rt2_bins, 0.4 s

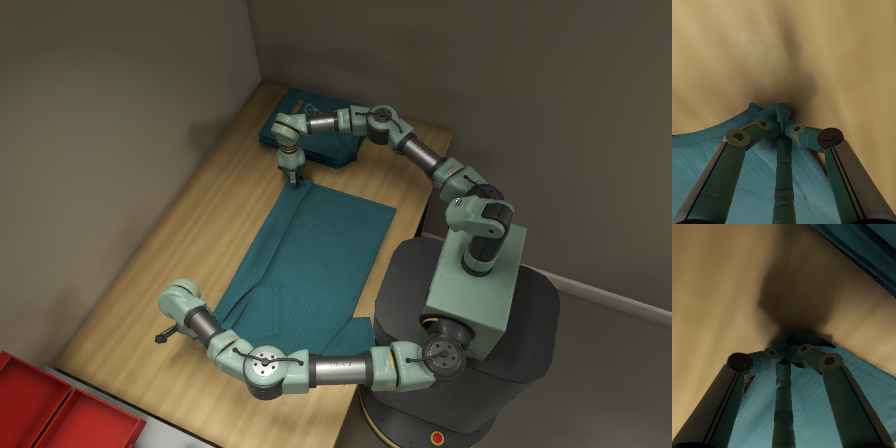R 642 -290 49, 3 0 -100, -100 2 -3, 2, tips 0 -6 147, 6 7 146, -11 6 146. L 650 295 50, 3 0 -100, 100 -1 3, 2, tips 0 7 146, 7 -7 146, -9 -5 143. Base. Camera 115 572 1297, 22 -50 -84, -93 -36 -3

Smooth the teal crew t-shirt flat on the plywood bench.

0 154 128 124 128 110 128 191 128 128 128 128 128 128 128 128 128 155 127 124 127 111 128 198 128 128 128 128 128 128 128 128 128 128 128 128
